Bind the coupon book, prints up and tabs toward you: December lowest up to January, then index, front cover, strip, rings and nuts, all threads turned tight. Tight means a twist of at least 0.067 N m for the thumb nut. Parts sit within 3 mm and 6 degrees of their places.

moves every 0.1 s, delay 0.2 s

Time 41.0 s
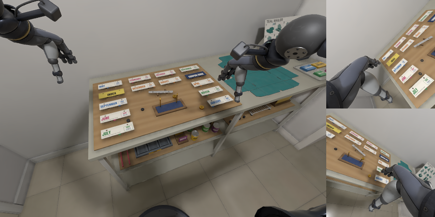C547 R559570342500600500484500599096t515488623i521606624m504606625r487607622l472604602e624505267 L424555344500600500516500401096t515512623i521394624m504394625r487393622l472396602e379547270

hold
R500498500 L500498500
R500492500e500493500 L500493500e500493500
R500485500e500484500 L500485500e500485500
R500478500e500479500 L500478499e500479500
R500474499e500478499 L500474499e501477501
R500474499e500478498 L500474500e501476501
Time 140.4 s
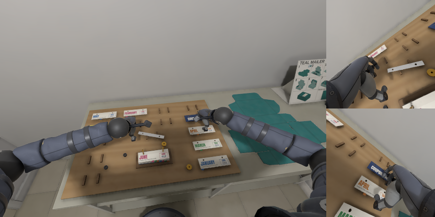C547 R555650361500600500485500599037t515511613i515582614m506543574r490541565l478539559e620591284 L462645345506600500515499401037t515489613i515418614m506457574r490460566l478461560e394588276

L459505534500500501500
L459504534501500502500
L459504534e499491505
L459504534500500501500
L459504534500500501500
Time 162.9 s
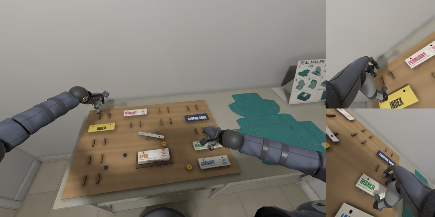C547 R559659338500600500485500599037t515511613i515582614m506543574r490540566l479539560e628587272 L413640379500600500515500401037t515489613i515418614m506457575r490460566l478461559e391576280

R500512500500499500500t500504495i500496494
R500508500t501505494i501495494
R500506500t501505495i501495495
R500504500t501504498i501496499
R500504500t500504499i500496500
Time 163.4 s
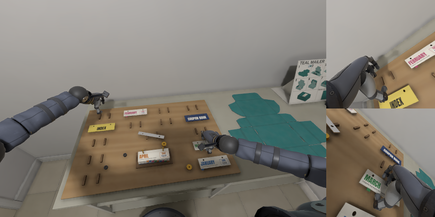C547 R560667338500600500484500599030t516515608i516578608m506543574r490540566l479539560e627590272 L413640379500600500515500401037t515489613i515418614m506457575r490460566l478461559e391576280

Rt500502499i500498499m500500499r500500499l500500499
Rm500500498r500500497l500500498
Rt500502499i500498499m500500497l500500497
Rt500502500m500500497r500500497
hold
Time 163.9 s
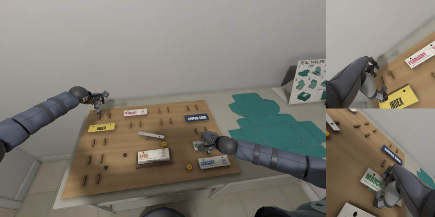C547 R559668338500600500484500599026t516518606i516576607m506543573r490540565l479539558e627590272 L413640379500600500515500401037t515489613i515418614m506457575r490460566l478461559e391576280

R500497500m500500498r500501498l500500499
R500494500
R500489500
R500484500
R500475500
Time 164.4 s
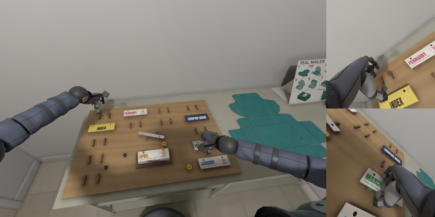C547 R559667338500600500484500599025t516519607i516575607m506543569r490541562l479539556e627589272 L413640379500600500515500401037t515489613i515418614m506457575r490460566l478461559e391576280

R499466500
R494459499
R485457499
R471465498
R458478497
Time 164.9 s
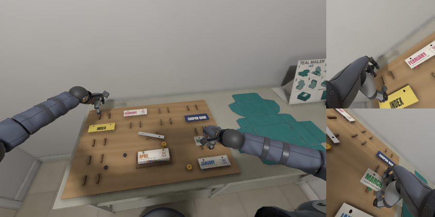C547 R558650338500600500484500599025t516519607i516575607m506543569r490541562l479539556e630583273 L413640379500600500515500401037t515489613i515418614m506457575r490460566l478461559e391576280

R451490497e470530527
R448498498e463532528
R447502497e459533526
R447503496e456531523
R448503497e454527521
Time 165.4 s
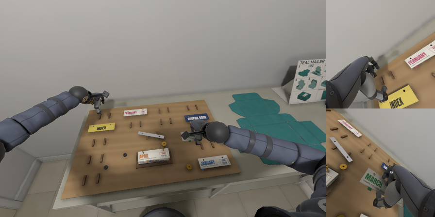C547 R535642336500600500484500599025t516519607i516575607m506543569r490541562l479539556e613597286 L413640379500600500515500401037t515489613i515418614m506457575r490460566l478461559e391576280

R451503497e455522519
R456502497
R463501497
R473501498
R482501499
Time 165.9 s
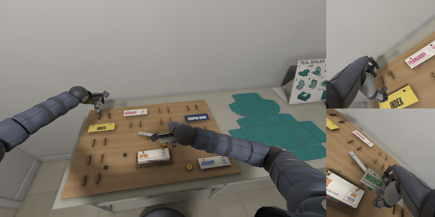C547 R509643334500600500484500599025t516519607i516575607m506543569r490541562l479539556e590608295 L413640379500600500515500401037t515489613i515418614m506457575r490460566l478461559e391576280

R492500499
R498500499
R500500500
hold
R499500499
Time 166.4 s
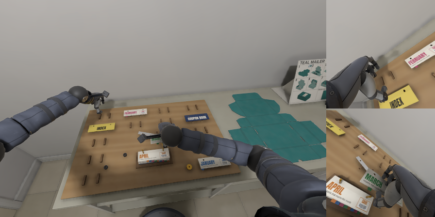C547 R502643333500600500484500599025t516519607i516575607m506543569r490541562l479539556e585610296 L413639379500600500515500401037t515489613i515418614m506457575r490460566l478461559e391576280

R494501494500499501500
R488503488
R480506480500500501500
R475507474500500501500e479511496
R473508472499500502500e478511495
R475508476e479510494
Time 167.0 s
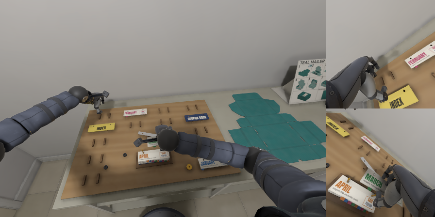C547 R498645328499600500483500599025t516519607i516575607m506543569r490541562l479539556e582612294 L413639379500600500515500401037t515489613i515418614m506457575r490460566l478461559e391576280

R483510484
R492511493
R498509499500500501500
R500505501
R501503501
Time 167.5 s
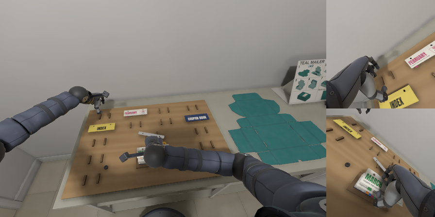C547 R487650318497600499483500599025t516519607i516575607m506543569r490541562l479539556e573617291 L413640379501600500515500401037t515489613i515418614m506457575r490460566l478461559e391576280

R500503500
R500503500
R500504500
R500504500
R500504500
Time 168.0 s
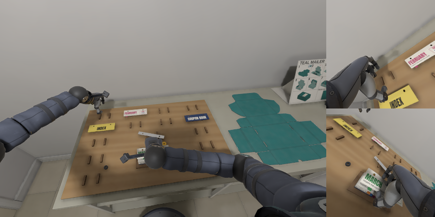C547 R487652318496600499483500599025t516519607i516575607m506543569r490541562l479539556e574618291 L413640379501600500515500401037t515489613i515418614m506457575r490460566l478461559e391576280

R500503500
hold
hold
hold
R501503500
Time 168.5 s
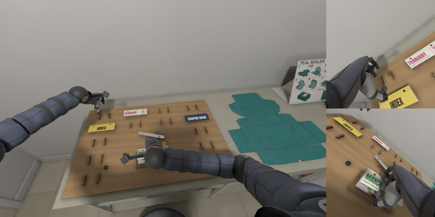C547 R487654318496600499483500599025t516519607i516575607m506543569r490541562l479539556e574618290 L413640379501600500515500401037t515489613i515418614m506457575r490460566l478461559e391576280

R501507500
R500509499i500499500
R500507500500500501500t500499500i500501500
R500504500t500498501i500502500
Rt499496502i499504501
Rt499496503i499504504
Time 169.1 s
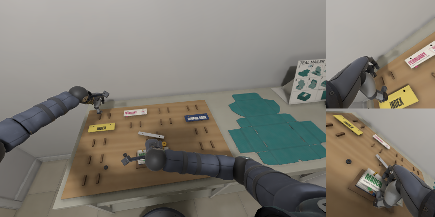C547 R487657318496600499483500599026t516518607i516576607m506543569r490541562l479539556e574619289 L413640379501600500515500401037t515489613i515418614m506457575r490460566l478461559e391576280

Rt499494505i499505506m500500502r500500502l500500502
Rt499496504m500500504r500499503
hold
Rm500500503r500500502l500500502
Rr500500502
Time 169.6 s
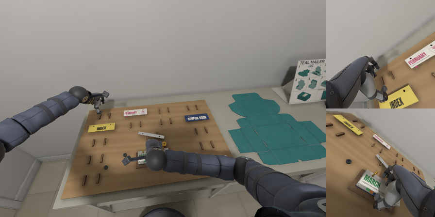C547 R487657318496600499483500599036t515511612i515582613m506543572r490541564l478539558e574619289 L413640379501600500515500401037t515489613i515418614m506457575r490460566l478461559e391576280

hold
hold
R500492500 L508502502
R500484500 L517504505
R500474500e497494510 L528506509
R504468500e499492512 L536508512
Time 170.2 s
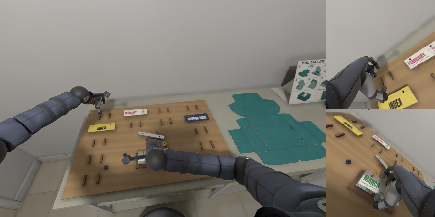C547 R487654318496600499483500599036t515511613i515582614m506543574r490540566l478539559e574618290 L416641380501600500515500401037t515489613i515418614m506457575r490460566l478461559e393577281

R519471499e513492507 L545510514500500501500
R535480497500500499500e531492499 L550511516
R547493496e544490491 L553511517
R552502496500500499500e552488485 L553511516
R553507496e554484481 L547511514
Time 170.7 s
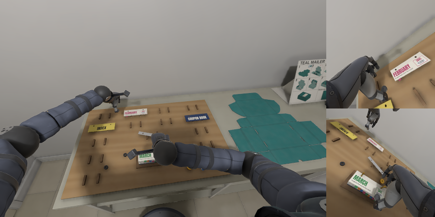C547 R500642317496600500483500599036t515511613i515582614m506543574r490540566l478539559e585614291 L439646388500600500515500401037t515489613i515418614m506457575r490460566l478461559e410580292

R552507495500500499500e554479479 L539509512
R551506496500501499500e553474477 L527506509
R551506496e551469475 L519504506
R552507495500500499500e548464474 L509502503
R552507495e545459474
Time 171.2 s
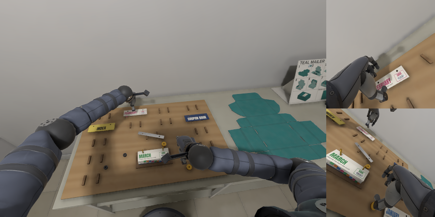C547 R528646316498600500484500599036t515511613i515582614m506543574r490540566l478539559e614602280 L457650395500600500515500401037t515489613i515418614m506457575r490460566l478461559e428582299

R551506496500500499500
R549506496500501499500
R544505496
R537505497500500499500
R528504498
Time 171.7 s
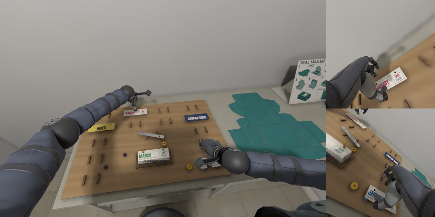C547 R552649314499600500484500599036t515511613i515582614m506543574r490540566l478539559e631583270 L458650395500600500515500401037t515489613i515418614m506457575r490460566l478461559e428582300

R519502499
R509501500
R503500500
hold
hold
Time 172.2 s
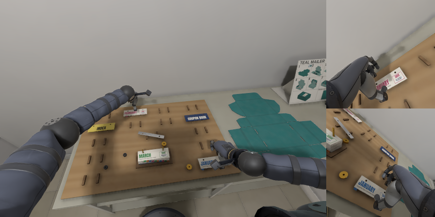C547 R563650314500600500484500599036t515511613i515582614m506543574r490540566l478539559e637570264 L458650395500600500515500401037t515489613i515418614m506457575r490460566l478461559e428582300

L500505500
L500512499
L501519499
L500523500
L500525500
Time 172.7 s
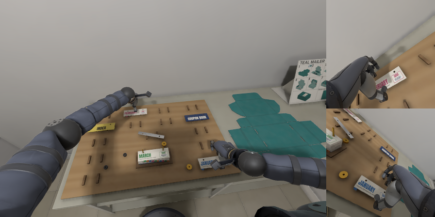C547 R563650314500600500484500599036t515511613i515582614m506543574r490540566l478539559e637570264 L458655395500600500515500401037t515489613i515418614m506457575r490460566l478461559e431584299

L500524500
L500519500
L499513500t501496495i501504494
L500508499t501495494i501505494
L500505500t501495495i501504495
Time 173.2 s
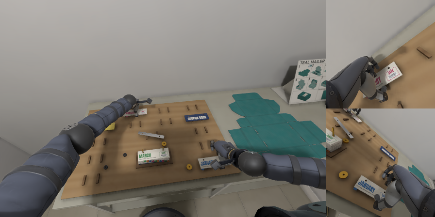C547 R563650314500600500484500599036t515511613i515582614m506543574r490540566l478539559e637570264 L458666395500600500515500401036t515488612i515419613m506457575r490460566l478461559e439588299

L500504500t501496497i501504498
L500504500t500496499i500504499
Lt500499500i500502500m500500499
Lt500499500i500501500m500500497r500500498l501500498
Lt500498500i500502500r500500497
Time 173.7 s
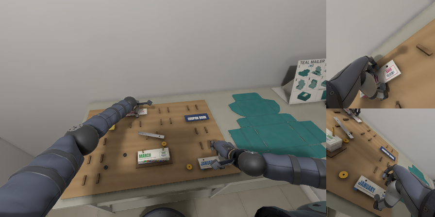C547 R563650314500600500484500599036t515511613i515582614m506543574r490540566l478539559e637570264 L458668395500600500515500401027t516482607i516425608m506457574r490460566l478461559e441589299

Lm500500497l501500497
Lm500500498r500500498
L500498500t500498499i500502499m500500498r500499498l500499499
L500494500
L500489500
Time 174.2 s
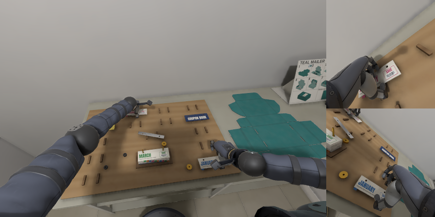C547 R563650314500600500484500599036t515511613i515582614m506543574r490540566l478539559e637570264 L458668395500600500515500401026t516482607i516425608m506457571r490460563l479461556e441589299

L499483500
L499474500e478488502
L500466499e475484503
L503459494e470482501
L507457486
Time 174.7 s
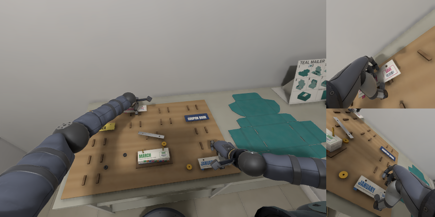C547 R563650314500600500484500599036t515511613i515582614m506543574r490540566l478539559e637570264 L458657395500600500515500401025t516481606i516425607m506457570r490459562l479460556e432585299

L514465474
L521477463
L525490456
R500500500 L526499454e486505492
L527503454e491506493
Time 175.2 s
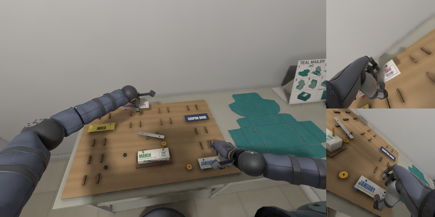C547 R563650314500600500484500599036t515511613i515582614m506543574r490540566l478539559e638570264 L466641383500600501515501401025t516481606i516425607m506457570r490459562l479460556e419580297

L527503454e496509494
L527504454499499500500e499510495
L527503454e501509496
L527503454e505510497
L526502456e507510498
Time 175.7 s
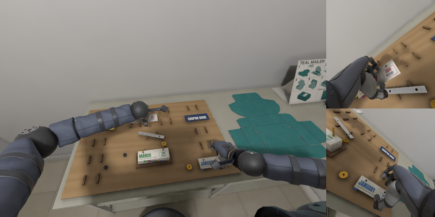C547 R563650314500600500484500599036t515511613i515582614m506543574r490540566l478539559e637570264 L481643356500600501516501401025t516481606i516425607m506457570r490459562l479460556e414585293

L522502461
L518502468
L514502476
L510501484
L504500492
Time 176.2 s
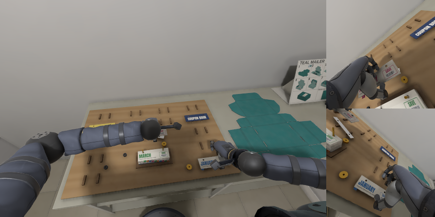C547 R563650314500600500484500599036t515511613i515582614m506543574r490540566l478539559e637570264 L493644338500600500516500401025t516481606i516425607m506457570r490459562l479460556e418591292

hold
hold
hold
L500502494
L501504486500500499500
L501507476e496506495
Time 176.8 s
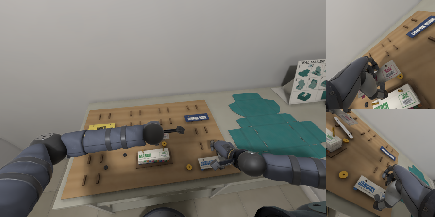C547 R563650314500600500484500599036t515511613i515582614m506543574r490540566l478539559e637570264 L494644335500600500516500401025t516481606i516425607m506457570r490459562l479460556e419592292

L501508471500501499500e495507494
L500509470500501499500e496509492
L500510473e497510491
L500511482e498508493
L499510493
